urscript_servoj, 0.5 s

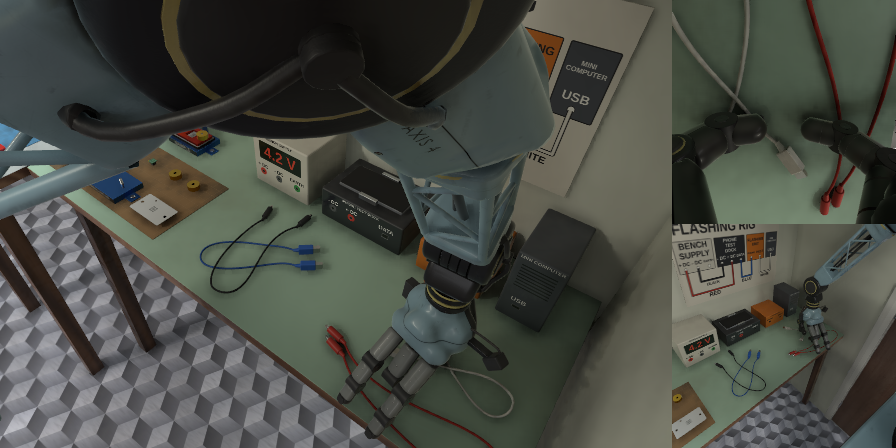R joints 51 58 31 104 -51 38 -161, 614 -295 7, -8 0 -100, -99 11 8, 30, tips 0 -28 157, 30 125 157, 0 25 160, -30 124 157. Torso joints 580. Camera 248 -457 676, 52 50 -69, 71 -70 3
servoj([0.8900, 1.0183, 0.5478, 1.8102, -0.8832, 0.6643, -2.8115])
rq_move(205)
set_thumb([0.000, -0.028, 0.157])
set_index([0.030, 0.125, 0.157])
set_middle([0.000, 0.025, 0.160])
set_ring([-0.030, 0.124, 0.157])
set_torso([0.580])

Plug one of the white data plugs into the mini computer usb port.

servoj([0.8899, 1.0139, 0.5558, 1.8071, -0.8740, 0.6782, -2.8162])
rq_move(200)
set_thumb([0.000, -0.031, 0.160])
set_middle([0.000, 0.026, 0.160])
